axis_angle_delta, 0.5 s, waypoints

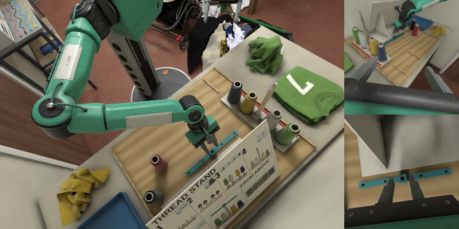R 640 -412 79, 43 -17 -89, -38 -92 -1, 33. L 471 40 253, 22 -88 -41, -98 -21 -7, 110. Camera 704 -587 769, -35 30 -89, 86 49 -17

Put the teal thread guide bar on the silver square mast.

right position: 0.8 -0.2 -4.4; rotation: 0.18 0.49 0.85 0.3; gripper: 4.8
left position: 0.0 0.0 0.0; rotation: -0.58 -0.82 0.01 0.1
